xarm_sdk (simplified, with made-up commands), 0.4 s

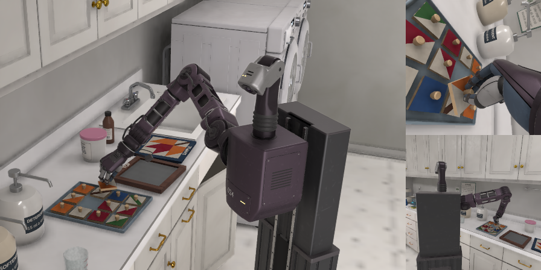R 297 -542 933, 15 -38 -91, 93 36 0, 8, tips 13 27 105, 20 47 106, 5 48 106, -8 35 49, -18 34 44. Base. Camera 879 1100 1865, -46 -79 -40, -87 49 4
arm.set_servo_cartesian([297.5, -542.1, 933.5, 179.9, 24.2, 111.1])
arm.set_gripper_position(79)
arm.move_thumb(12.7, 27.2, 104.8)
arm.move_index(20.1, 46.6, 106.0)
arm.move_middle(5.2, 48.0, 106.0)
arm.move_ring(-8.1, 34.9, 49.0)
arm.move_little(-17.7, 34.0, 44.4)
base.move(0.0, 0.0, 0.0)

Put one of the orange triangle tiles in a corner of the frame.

arm.set_servo_cartesian([268.4, -545.0, 933.3, 180.3, 23.9, 92.2])
arm.set_gripper_position(0)
arm.move_thumb(12.8, 36.1, 102.2)
arm.move_index(19.1, 42.3, 104.2)
arm.move_middle(4.6, 43.2, 103.5)
arm.move_ring(-8.2, 34.7, 49.7)
arm.move_little(-17.3, 33.8, 45.0)
base.move(-0.1, 0.0, 0.0)
